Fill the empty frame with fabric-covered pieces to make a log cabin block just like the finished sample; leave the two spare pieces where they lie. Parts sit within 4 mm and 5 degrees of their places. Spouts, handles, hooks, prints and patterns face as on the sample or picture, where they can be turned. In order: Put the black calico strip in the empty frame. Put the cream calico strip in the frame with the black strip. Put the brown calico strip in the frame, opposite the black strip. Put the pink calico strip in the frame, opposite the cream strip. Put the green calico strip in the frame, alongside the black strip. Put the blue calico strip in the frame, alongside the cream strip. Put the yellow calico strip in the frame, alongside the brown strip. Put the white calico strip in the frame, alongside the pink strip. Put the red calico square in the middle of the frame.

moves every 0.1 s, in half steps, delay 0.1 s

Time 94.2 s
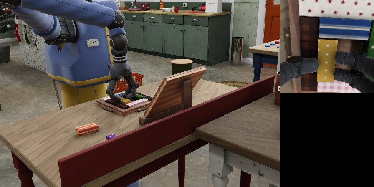C518 R474619595501600501576499565023t500475660i515521661m485521660e376495566

Rt500499500i500501500m500501500
Rt500498500i500502500m500502500
Rt500496500i500504500m500504500
Rt500493500i500507500m500507500
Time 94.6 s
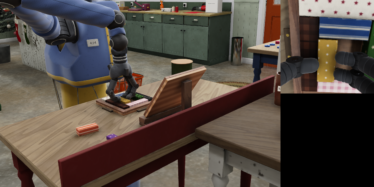C518 R474619595501600501576499565025t500475659i515522661m485522660e376495566

Rt500495500
Rt500498499
hold
hold
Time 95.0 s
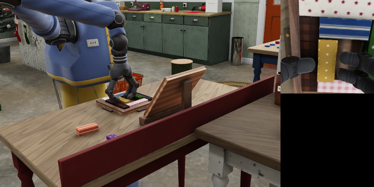C518 R474619595501600501576499565037t500469659i515528661m485528661e376495566

R499496503
R499486503
R502474503
R511456507
R526446512498498501500
